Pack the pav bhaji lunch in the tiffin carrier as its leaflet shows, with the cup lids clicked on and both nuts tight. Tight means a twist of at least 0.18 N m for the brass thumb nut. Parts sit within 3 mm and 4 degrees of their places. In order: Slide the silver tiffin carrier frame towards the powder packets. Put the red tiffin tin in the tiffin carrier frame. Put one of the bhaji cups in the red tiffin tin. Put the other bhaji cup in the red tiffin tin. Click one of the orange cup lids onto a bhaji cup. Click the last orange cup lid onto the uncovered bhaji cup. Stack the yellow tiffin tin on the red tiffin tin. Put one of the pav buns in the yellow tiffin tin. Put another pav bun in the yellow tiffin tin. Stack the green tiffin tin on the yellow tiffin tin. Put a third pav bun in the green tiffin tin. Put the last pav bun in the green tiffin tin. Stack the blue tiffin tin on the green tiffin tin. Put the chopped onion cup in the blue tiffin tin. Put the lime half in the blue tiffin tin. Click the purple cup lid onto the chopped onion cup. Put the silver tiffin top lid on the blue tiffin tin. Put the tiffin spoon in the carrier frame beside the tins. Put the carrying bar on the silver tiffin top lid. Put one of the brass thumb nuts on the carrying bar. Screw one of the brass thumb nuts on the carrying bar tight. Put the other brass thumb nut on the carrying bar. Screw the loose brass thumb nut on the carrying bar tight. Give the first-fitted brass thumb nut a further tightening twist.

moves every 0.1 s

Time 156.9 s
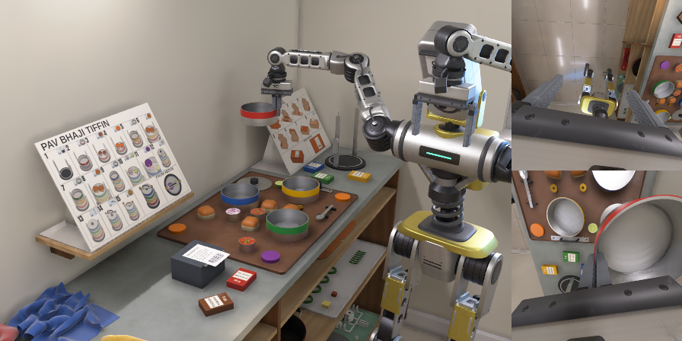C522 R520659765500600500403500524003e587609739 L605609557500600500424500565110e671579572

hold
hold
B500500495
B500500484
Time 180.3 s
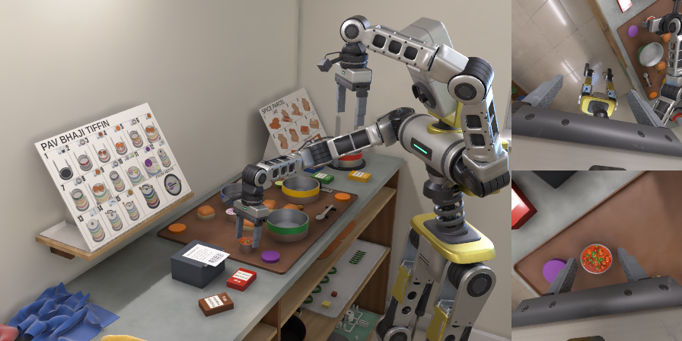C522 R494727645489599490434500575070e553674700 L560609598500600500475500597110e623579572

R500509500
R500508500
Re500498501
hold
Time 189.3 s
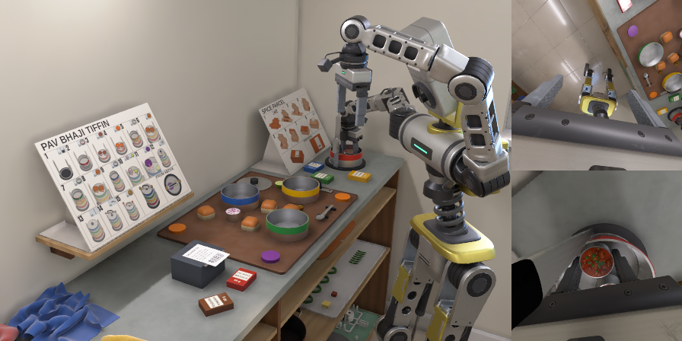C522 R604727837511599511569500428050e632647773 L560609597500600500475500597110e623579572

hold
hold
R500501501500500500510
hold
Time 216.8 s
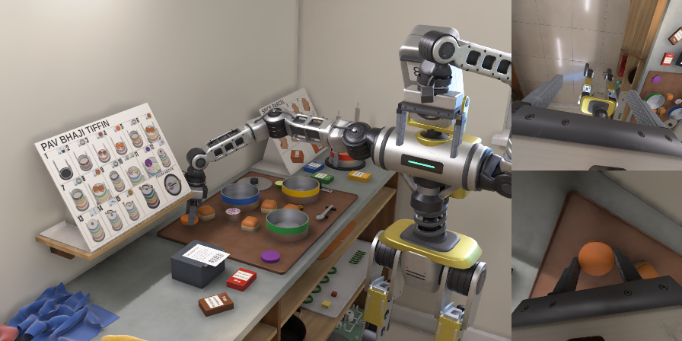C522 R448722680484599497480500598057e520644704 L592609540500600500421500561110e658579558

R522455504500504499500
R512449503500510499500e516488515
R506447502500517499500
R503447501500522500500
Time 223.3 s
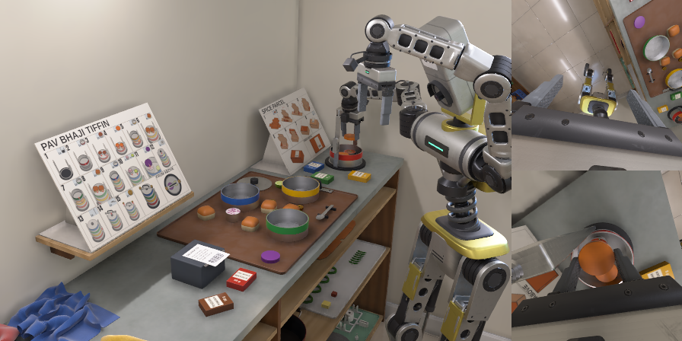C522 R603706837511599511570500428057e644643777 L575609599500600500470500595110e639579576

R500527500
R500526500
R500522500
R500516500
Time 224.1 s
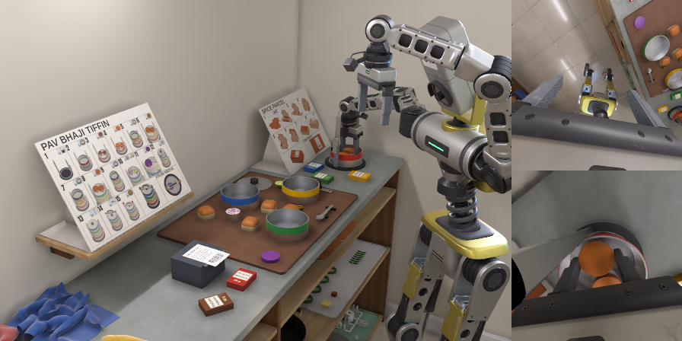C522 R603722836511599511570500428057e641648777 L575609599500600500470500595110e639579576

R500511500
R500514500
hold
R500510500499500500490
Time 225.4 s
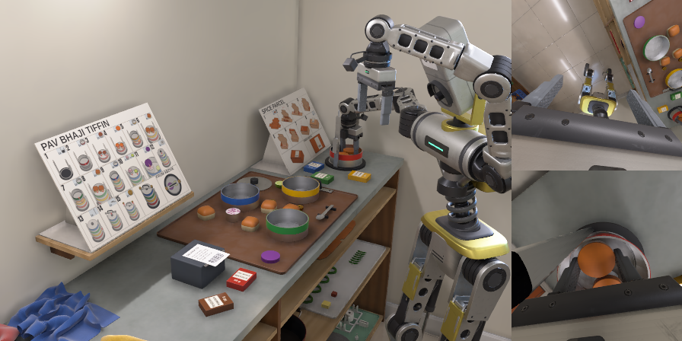C522 R603724836511599511570500428057e641648777 L575609599500600500470500595110e639579576

R500500500500500500510
R500500500500500500509
hold
hold
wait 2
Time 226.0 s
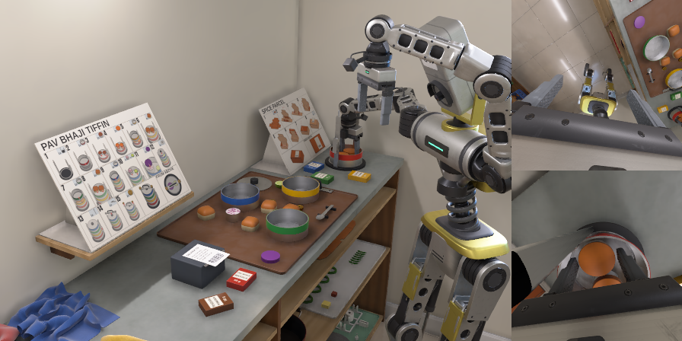C522 R603724836511599511570500428066e641648777 L575609599500600500470500595110e639579576

R500484500
R500467500
R501456499
R500450499
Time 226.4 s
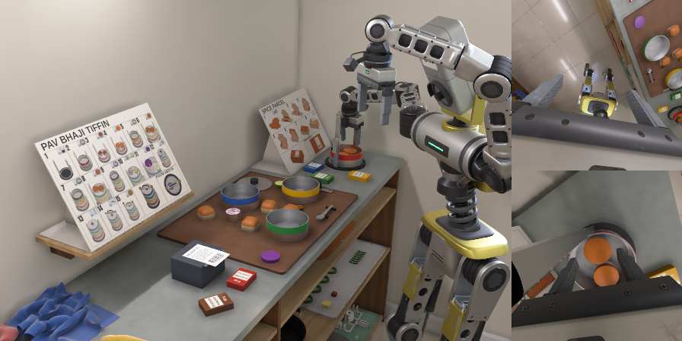C522 R603711836511599511570500428066e644643777 L575609599500600500470500595110e639579576

R500446500
R500446500
R500446500
R500446500
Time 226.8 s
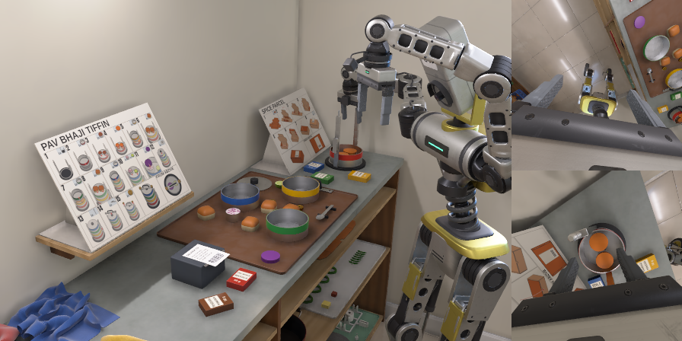C522 R603684836511599511570501428066e645635776 L575609599500600500470500595110e639579576

R498448496500499500500
R494452488499497500464
R488464474499493500500
R481479461499489501500e514487494
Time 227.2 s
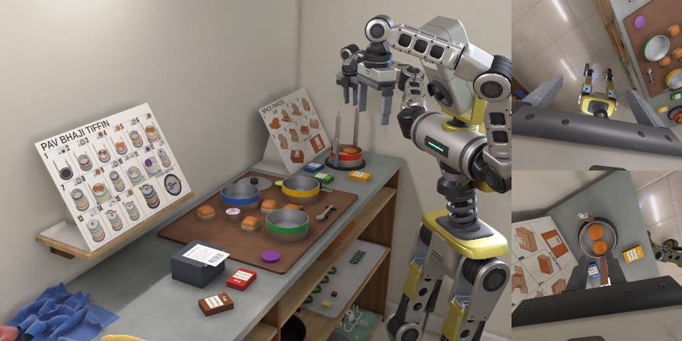C522 R600667830510599511574500432030e645628774 L575609599500600500470500595110e639579576

R477491453498487501500e515488493
R476498450497487501500e512493495
R476504450497487501500
R476509451497486502500
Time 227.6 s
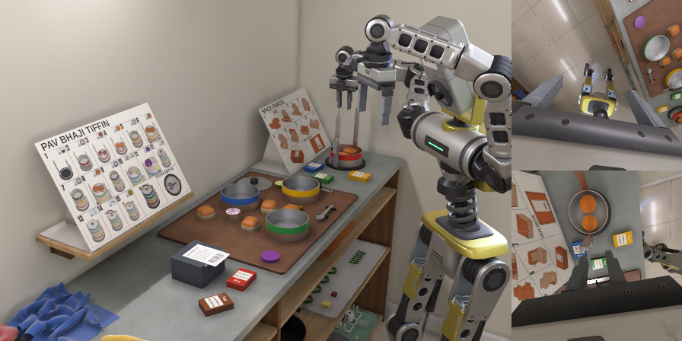C522 R589666807506599510587500450030e650625772 L575609599500600500470500595110e639579576

R477515453497486502500
R478521454497486501500
R479528456497486501500
R480532460497486501500
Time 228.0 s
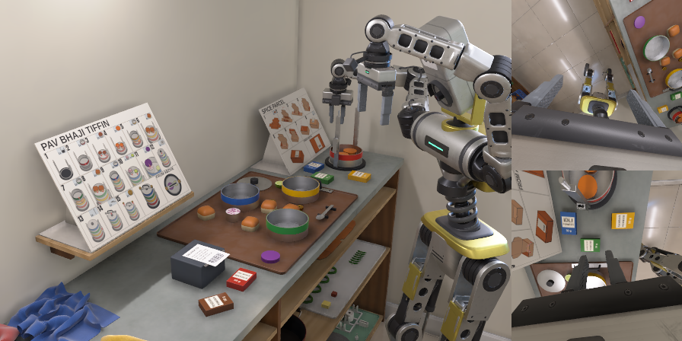C522 R580674789503600508595500468030e650628773 L575609599500600500470500595110e639579576

R481534462497486501500
R482536463498487500500
R483536463498487500500
R483536463497487500500
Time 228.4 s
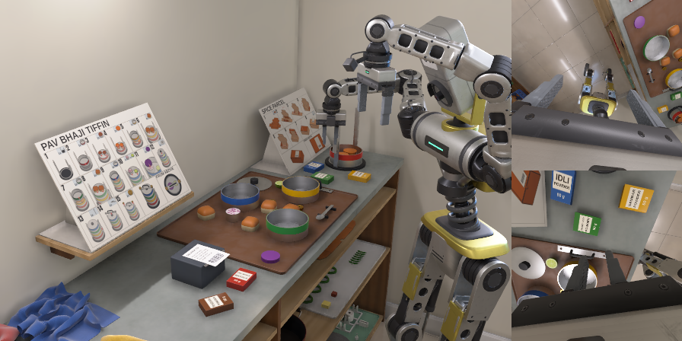C522 R571692771501600505600500491030e644631775 L575609599500600500470500595110e639579576

R483536463497487501500
R482535463498487501500
R483535464498487500500e469513503
R484534465498488500500e469515502
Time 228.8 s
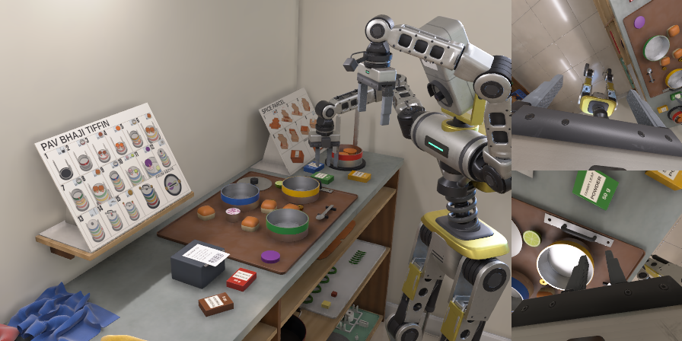C522 R564708754500600502599500511030e631635777 L575609599500600500470500595110e639579576

R486527472498490500500
R490518481498493500500
R496509490499496500500
hold
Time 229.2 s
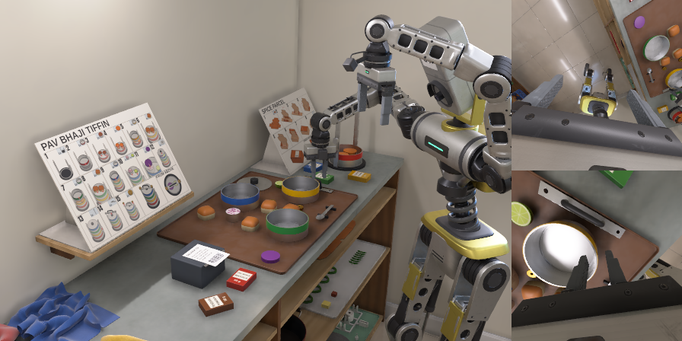C522 R560715747500600500598500520030e622639777 L575609599500600500470500595110e639579576

R500500500
hold
R500500500
hold
R500506500
R499517500
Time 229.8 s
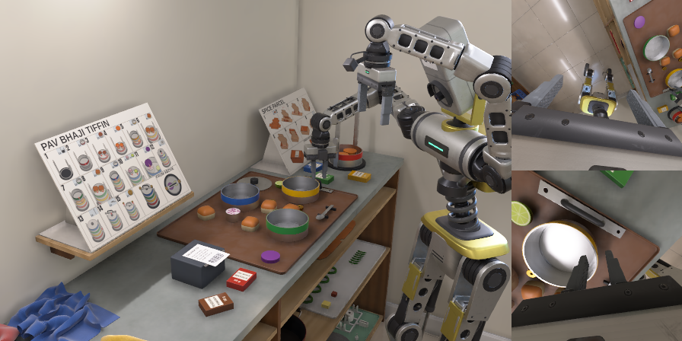C522 R560716747500600500598500520030e622639777 L575609599500600500470500595110e639579576

R499522500
R499519499500500501500
R500514499
R500510500
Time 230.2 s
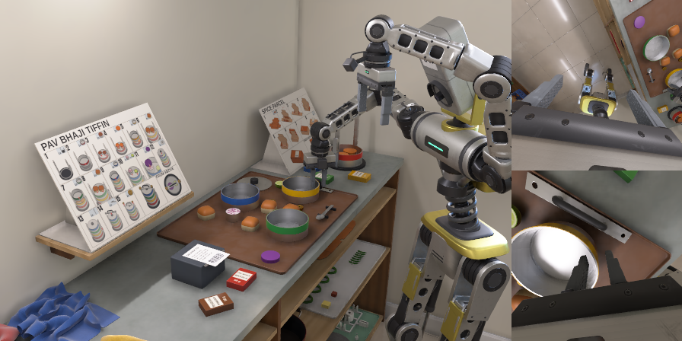C522 R560724747500600500598500520030e619640777 L575609599500600500470500595110e639579576

R500507500
R500503500
hold
R500499500500500500470
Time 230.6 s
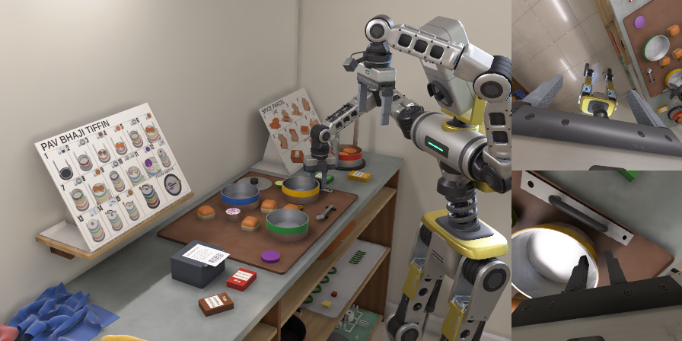C522 R560726747500600500598500520030e618641777 L575609599500600500470500595110e639579576

hold
hold
hold
hold
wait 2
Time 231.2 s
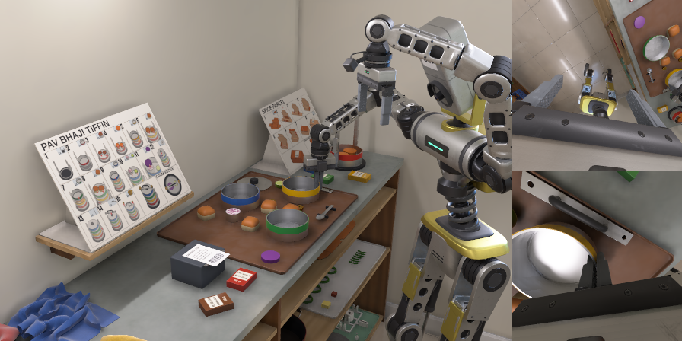C522 R560726747500600500598500520003e618641777 L575609599500600500470500595110e639579576

R500484500
R500467501500501500500
R504455505500503500500
R508450511500505500500
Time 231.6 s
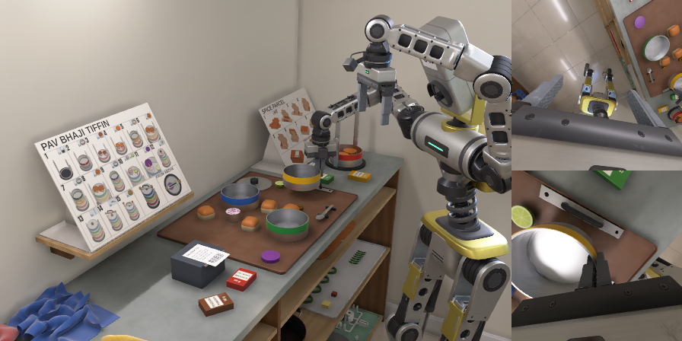C522 R561711748500600500599500517003e623638777 L575609599500600500470500595110e639579576

R512451518500508500500e529493501
R516455523500512500500e532495500
R519458527500514500500
R521460530500514500500
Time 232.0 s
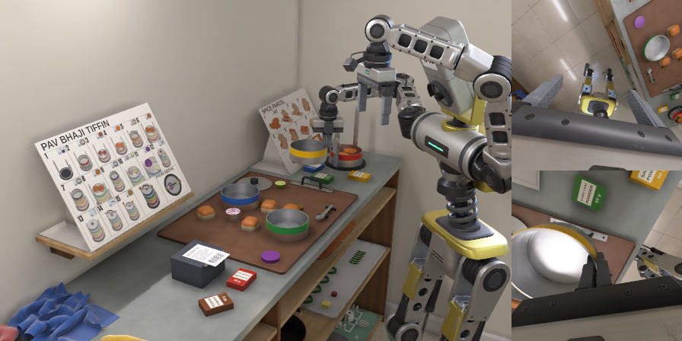C522 R568691759500600500600500498003e637635777 L575609599500600500470500595110e639579576

R521460531500515500500
R521460530500515500500
R521460530500515500500e520495495
R521462531500515500500e519489493
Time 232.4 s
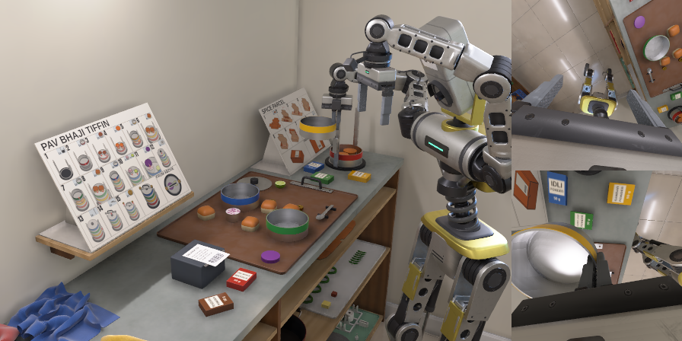C522 R577675771500600500598500478003e648632774 L575609599500600500470500595110e639579576

R523465534500515500500e519481490
R525469536501516500500
R527476539501516500500
R529483542501516500500
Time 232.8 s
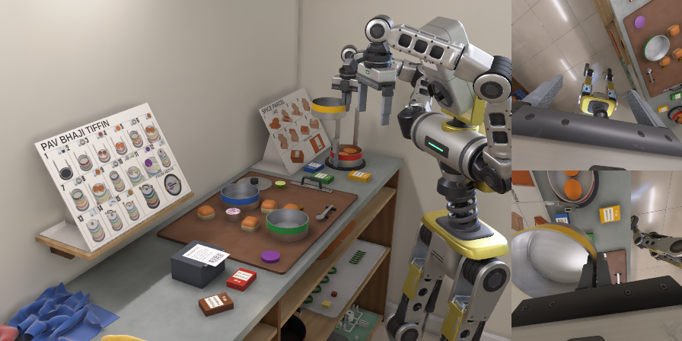C522 R588661787500600500589500455003e656625770 L575609599500600500470500595110e639579576

R530490544500516500500
R531496544500515500500
R530499544501515500500
R529501542501514500500
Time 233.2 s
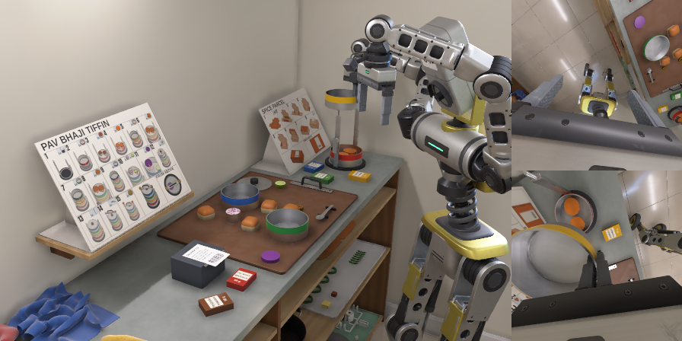C522 R603659809500600499574500433003e660624768 L575609599500600500470500595110e639579576

R524502534501511500500
R517501525501508500500
R508500513501504499500
hold
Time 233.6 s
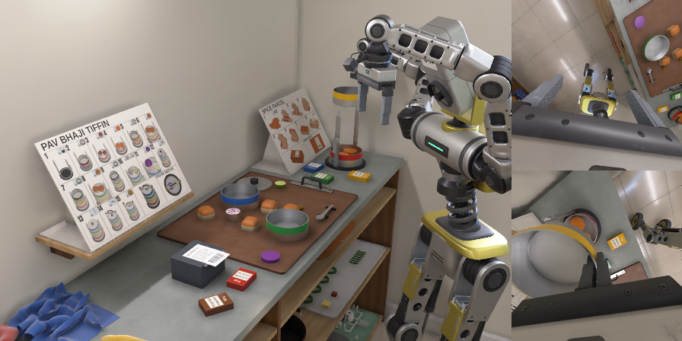C522 R610659818500600500567500426003e659624769 L575609599500600500470500595110e639579576

hold
hold
R500500500
hold
R500506500
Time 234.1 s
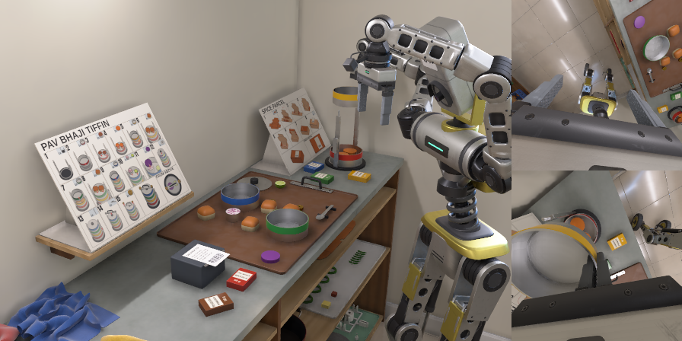C522 R610659818501600500567500426003e659624769 L575609599500600500470500595110e639579576

R500518500
R500528500
R499532500500500501500
R500534500
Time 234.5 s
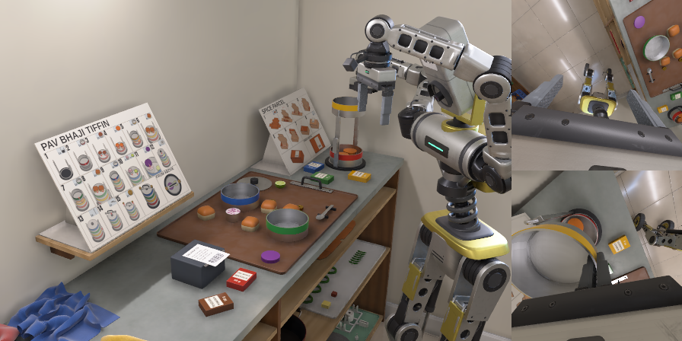C522 R609670818500600500567500426003e661629769 L575609599500600500470500595110e639579576

R500534500
R500534500
R500534500
R500534500
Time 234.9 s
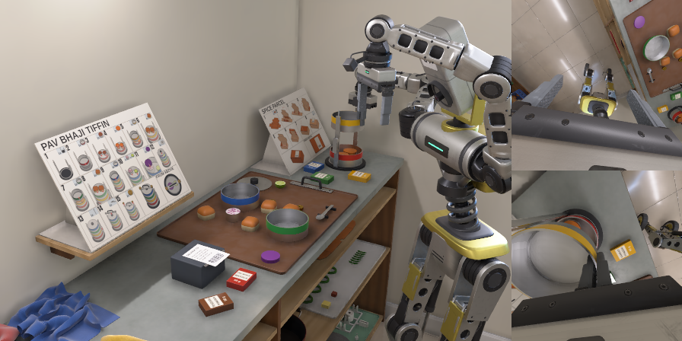C522 R610688818500600500567500426003e663635770 L575609599500600500470500595110e639579576

R500534500
R500534500
R500534500
R500530500
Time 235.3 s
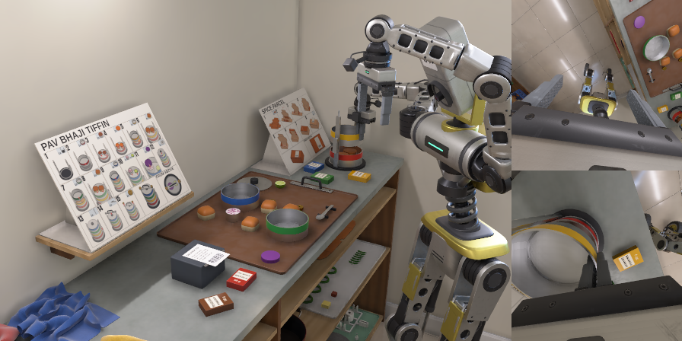C522 R610704818500600500567500426003e664640770 L575609599500600500470500595110e639579576

R500525500
R500516500
R500506500
hold
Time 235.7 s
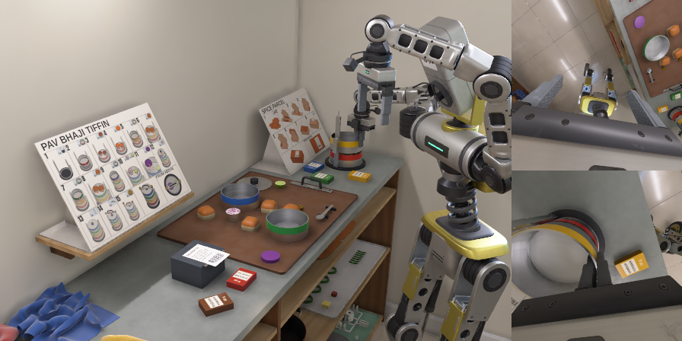C522 R610709818500600500567500426003e663643771 L575609599500600500470500595110e639579576

R500499500
hold
R500501500
R500504500
R500506501
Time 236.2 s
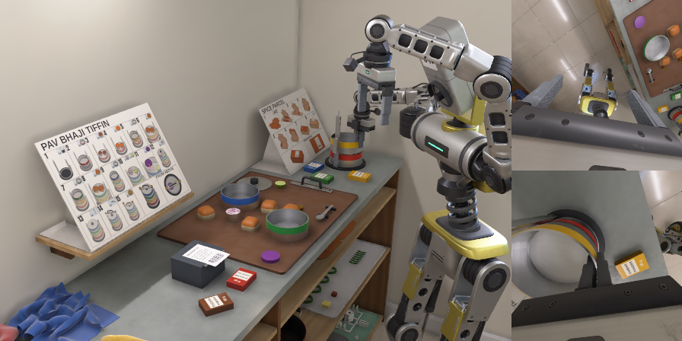C522 R610710818500600500567500426003e663643771 L575609599500600500470500595110e639579576

R500506501
R500504500
hold
hold
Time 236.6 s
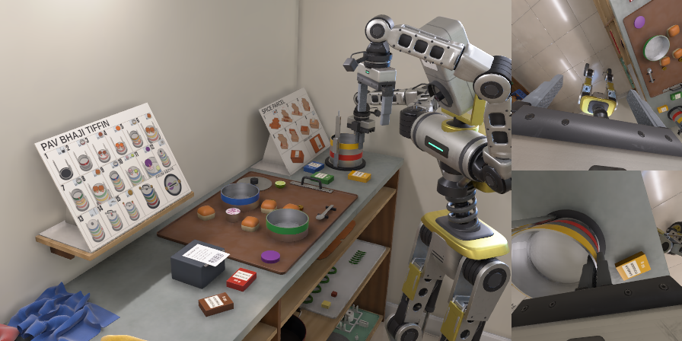C522 R610712818500600500567500426003e663644771 L575609599500600500470500595110e639579576

R500501500500500500519
hold
hold
hold
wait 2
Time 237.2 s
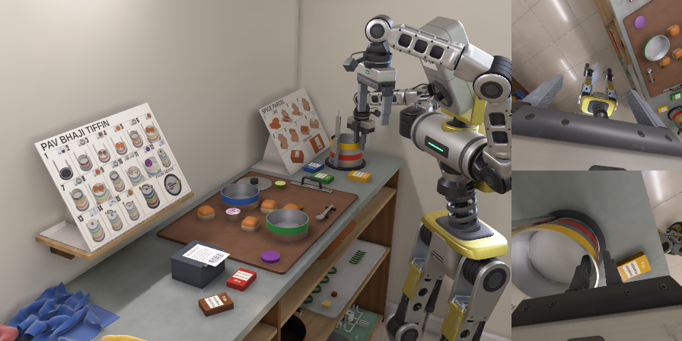C522 R610712818500600500567500426022e663644771 L575609599500600500470500595110e639579576

R500485500
R502470498
R513468490
R521474482500500500540e526492485
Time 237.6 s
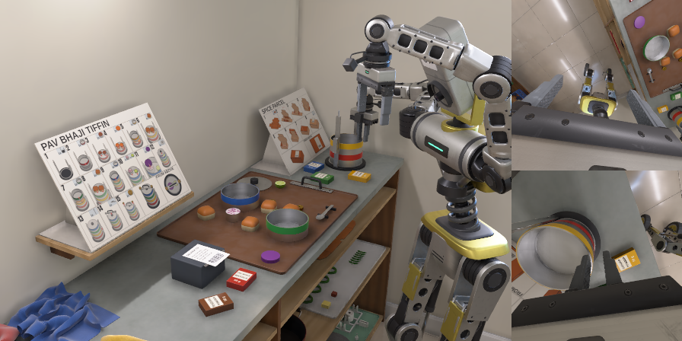C522 R613701815500600501567501426022e666640769 L575609599500600500470500595110e639579576

R517485484500498500540
R506496489499496500538
R501500491499496499500
R501500492500496499500e505504497
